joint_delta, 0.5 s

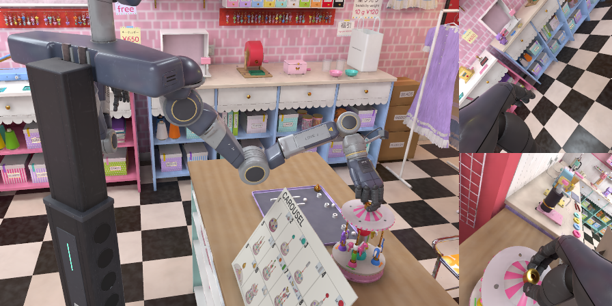R joints 42 49 13 65 -48 -96 72, 338 -685 227, 5 -10 -99, -70 -72 3, 16, tips 16 29 124, 23 61 126, 6 59 125, -10 43 56, -22 42 51. L joints 21 27 11 122 1 -112 -9, 411 368 289, 0 0 -100, -92 -39 1, 96, tips 15 12 123, 21 -106 124, 4 -106 125, -13 -107 122, -28 -104 102. Torso joints 687. Base. Camera -703 -842 858, 77 47 -44, 53 -85 3

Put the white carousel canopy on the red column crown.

R499484503492503518515485t501529489i497483493m500488494r500499500l501499500 B500500500
